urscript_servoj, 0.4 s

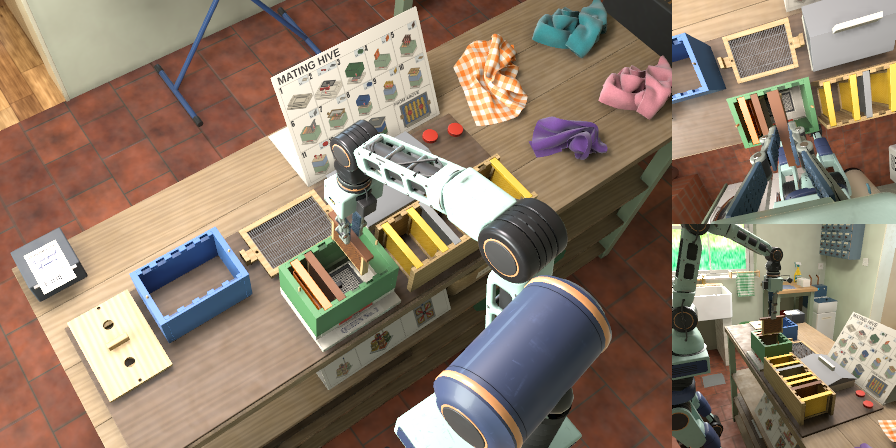R joints 6 7 13 109 -2 65 6, 435 39 1133, 0 0 -100, 1 -100 0, 17. Torso joints 405. Base. Camera -152 502 2403, 42 -30 -86, -56 -83 2
servoj([0.1126, 0.1243, 0.2248, 1.8949, -0.0309, 1.1302, 0.1096])
rq_move(224)
set_torso([0.405])
set_base([0.000, 0.000, 0.0000])

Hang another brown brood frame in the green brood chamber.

servoj([0.0670, 0.1918, 0.2453, 1.9609, -0.0462, 0.9970, 0.1843])
rq_move(255)
set_base([0.000, 0.000, -0.0001])
